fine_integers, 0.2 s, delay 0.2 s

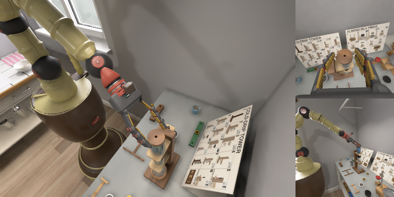R 693 -72 400, 73 -16 -66, -23 -97 -2, 72. Base. Camera 827 -278 838, -39 56 -74, 87 49 -8
69288,-7159,40046,27681,-3358,12592,7163,0,0,0

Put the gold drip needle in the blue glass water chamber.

66633,-5244,42457,27686,-3353,12568,3565,-12,3,0
